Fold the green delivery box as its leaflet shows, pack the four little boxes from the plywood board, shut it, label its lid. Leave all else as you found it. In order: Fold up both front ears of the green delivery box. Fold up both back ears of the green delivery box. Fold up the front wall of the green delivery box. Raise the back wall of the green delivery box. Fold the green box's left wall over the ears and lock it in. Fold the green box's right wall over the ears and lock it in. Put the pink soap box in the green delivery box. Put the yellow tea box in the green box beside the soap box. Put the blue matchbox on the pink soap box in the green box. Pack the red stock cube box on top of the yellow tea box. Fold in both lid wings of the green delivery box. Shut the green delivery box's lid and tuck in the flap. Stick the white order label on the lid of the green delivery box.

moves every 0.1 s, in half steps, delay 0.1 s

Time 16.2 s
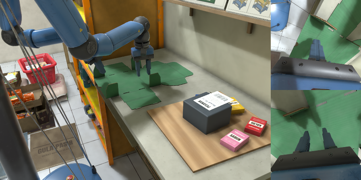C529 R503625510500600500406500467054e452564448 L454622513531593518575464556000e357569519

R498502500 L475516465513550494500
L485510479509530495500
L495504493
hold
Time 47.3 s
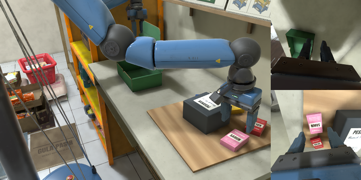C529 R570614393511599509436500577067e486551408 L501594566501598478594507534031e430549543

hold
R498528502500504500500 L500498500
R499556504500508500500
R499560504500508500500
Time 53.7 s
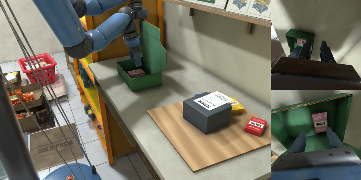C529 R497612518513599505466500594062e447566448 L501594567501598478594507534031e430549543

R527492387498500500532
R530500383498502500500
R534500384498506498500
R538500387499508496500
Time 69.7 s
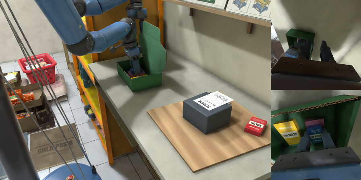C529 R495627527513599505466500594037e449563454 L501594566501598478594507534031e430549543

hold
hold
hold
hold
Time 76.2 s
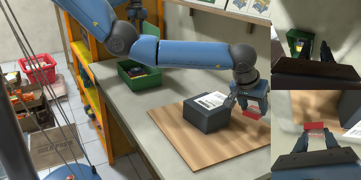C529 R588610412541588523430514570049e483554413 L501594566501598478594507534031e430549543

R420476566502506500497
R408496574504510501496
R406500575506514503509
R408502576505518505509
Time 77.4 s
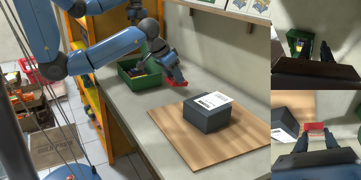C529 R529606459543589517458503591049e430571421 L501594566501598478594507534031e430549543

R415502581504514503500
R430502592
R446502602502502502500
R457502608
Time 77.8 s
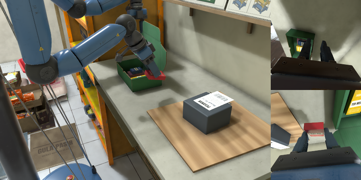C529 R512606478543589515466501594049e428571419 L500594566501598478594507534031e430549543

R462502613
R471510613
R482522606
R491550576
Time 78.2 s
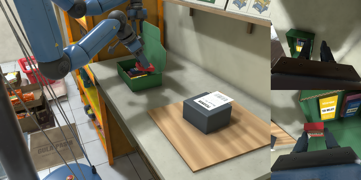C529 R505608502543589515466501594049e436571430 L501594566501598478594507534031e430549543

R496580534
R499580506
R500560498
R501534496
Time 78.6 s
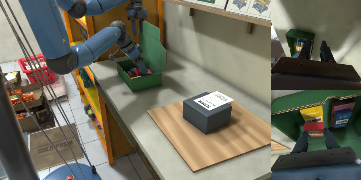C529 R504623509543589515466500594049e437570432 L501594566501598478594507534031e430549543

hold
hold
R500502500500500500512
hold
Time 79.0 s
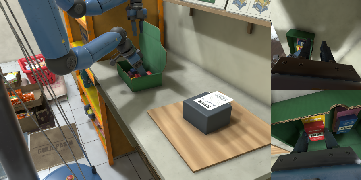C529 R504625509543589515466500594048e437570432 L501594566501598478594507534031e430549543

hold
hold
hold
hold
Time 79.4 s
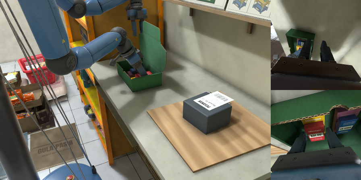C529 R504625509543589515466500594060e437570432 L501594566501598478594507534031e430549543

R500496500
R499460492
R501416480500500500497
R501414447
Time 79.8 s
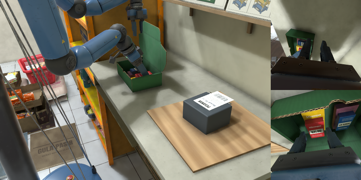C529 R504616507543589516466500594060e436570430 L501594566501598478594507534031e430549543

R503440413500498500500
R508466408500480500500
R511480423502458500500
R515486438502446500497
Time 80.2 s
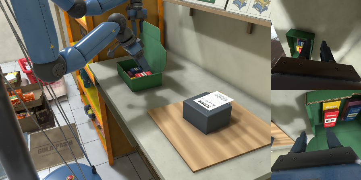C529 R505607489539589523451499587057e428571419 L501594566501598478594507534031e430549543

R522484445502440500500
R529482450504438501497
R532482455504438501500
R537480460502440500497
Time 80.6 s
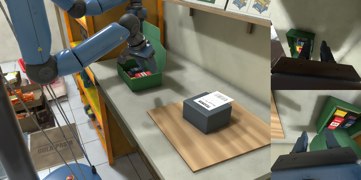C529 R511603478523588541417496556051e428571420 L501594566501598478594507534031e430549543

R544478467502440500500
R548476482504438501497
R551476501504438501500
R552478519502440500497
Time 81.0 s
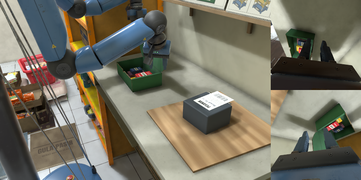C529 R521598474501587550401494512045e446570426 L501594566501598478594506534031e430549543

R547478534502440500500
R538480537502444500497
R531484532502452500500
R519490519502470500497
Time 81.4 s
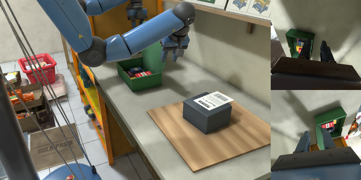C529 R531594481480586547405494470039e468562432 L501594566501598478594507534031e430549543

hold
R498498500500500500497
hold
R498500502500500500497 L498498498
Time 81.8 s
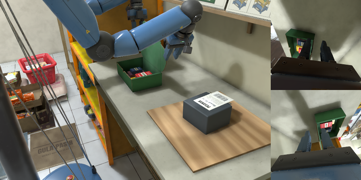C529 R531594482477586546406494466033e470561433 L501594566501598478594507534031e430549543

R491500519501500496500 L502500478503500494500
R479500539504500490500 L506498454504500490500
R475500538 L509498449
R483498528500500498470 L512498455501500496469
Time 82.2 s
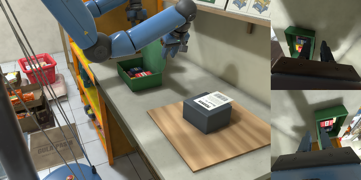C529 R528594488481586547406498465030e466563434 L502594559505598480594502535031e427552538

R493498515 L509500473
R499500506 L504500490
hold
hold
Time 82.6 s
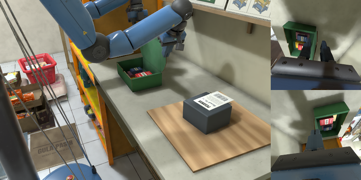C529 R527594490481586547406498465002e466563435 L503593555506598480594501535015e427553537

hold
R498500502502502500500
R490502498503518496500 L492500497500484498500
R481502495503538494500 L483500493503462492500
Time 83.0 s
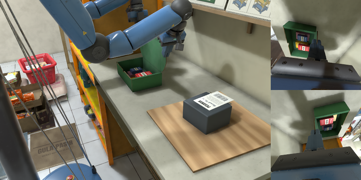C529 R527594490485586549404500471002e463564434 L503593555508598481592501539002e426554536

R470502495505550493500 L478500488504448490500
R466504494506556491500 L476502486502442490500
R466506498508560491500 L476504484500440488500
R465508500510564491500 L477504482500438486500
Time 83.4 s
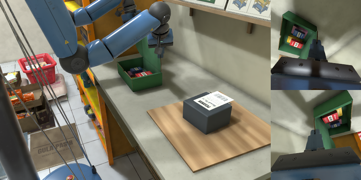C529 R520594489513584553401507512002e443570427 L497594552523597489568493573002e414562530

R467510503512564490500 L479506480498436486500
R467510504514562490500 L481508479496436485500
R468512507516562491500 L482508477494436485500
R470512507515562492500 L484508477492438485500
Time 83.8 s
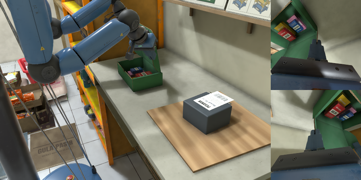C529 R513595490545576547420511558002e424571417 L493595548538592502524488596002e400568523

R472512509517558493500 L486510477491440482500
R474514510520556491500 L487512480489442480500
R476516510522554488500 L487514480490446478500
R476518510525552486500 L487516480488448474500
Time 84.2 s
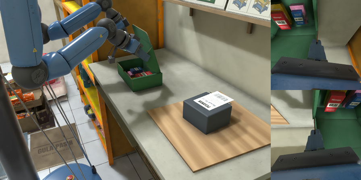C529 R507598492569565533453505588002e421570408 L490597543549586515479494598002e387571517

R477524504524538476500 L483524483494462466500
R475534494522516463500 L474532487505484458500
R473540489520504455500 L469540493514496454500
R478544488518502452500 L470542495516498454500
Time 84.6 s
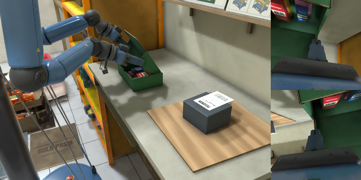C529 R501604492588538530468499595002e423568400 L486603540571565527463501593002e365570513

R483536491515500462500 L476536496513498462500
R493520495510502479500 L488522498505500481500
hold
hold
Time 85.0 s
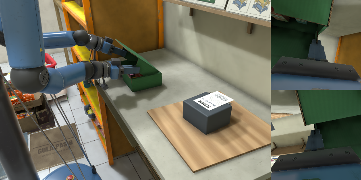C529 R499609491593519532467498594002e425568400 L483607539582549531464502593002e356569513

hold
L498502502500500500500
L498500502500500500526
hold
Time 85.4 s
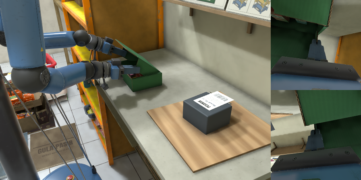C529 R499609491593519533467498594002e425568400 L483607539582548531464501593002e356569513

hold
hold
hold
hold
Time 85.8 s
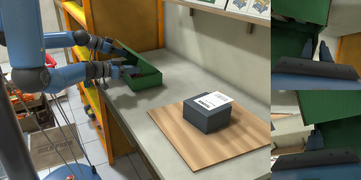C529 R499609491593519532468498595002e424568400 L482607539582549531464502593028e355569513

L496496497
L471482489
L448468485502502500500
L447462513506506503500
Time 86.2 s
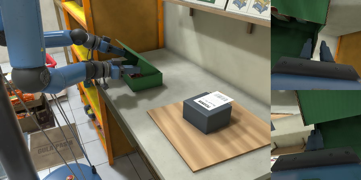C529 R499609491593519532468498595002e425568400 L476604537582549531464501593028e349567513

L457460550509510508500
L471456550518520513500
L483452530527532521500
L488452508534540526528
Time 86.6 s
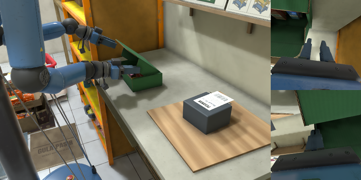C529 R499609491593519532468498595002e425568400 L469594546580554525479486597028e347565504

L492448497538544529500
L500448490537544531500
L509452481537544531500
L521460473538544529500
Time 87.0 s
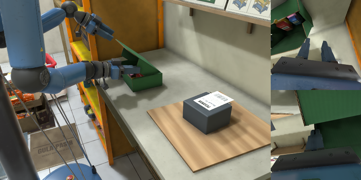C529 R499609491593519532468498595002e425568400 L469583544574566516517459589050e354568506

L531470471539544531500
L538482466537544531500
L541490464537544531500
L539494462537542531500
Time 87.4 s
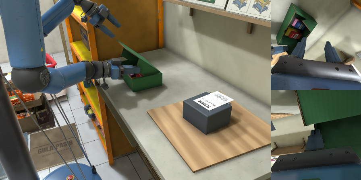C529 R499609491593519532468498595002e425568400 L476578536562577514555444562056e371571514

L535498459538542529500
L537506448530536525500
L543514428519524517500
L528526434510514514500
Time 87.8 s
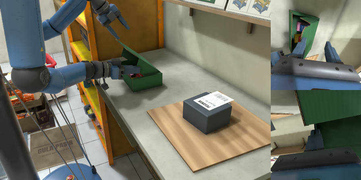C529 R499609491593519532468498595002e424568400 L485580524551584518578446532056e387571515

L496538463499506516500
L478544484490500521500
L481550495488500524500
L490552498489500527500
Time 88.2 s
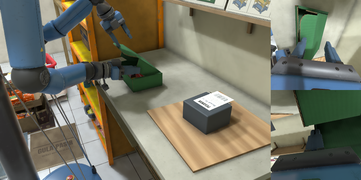C529 R499609491593518532468497595002e424568400 L484588519538591514586459531055e390570514

R502500502498500502500 L498552502489500527500
L506546503493500519500
L507538505
L503520505
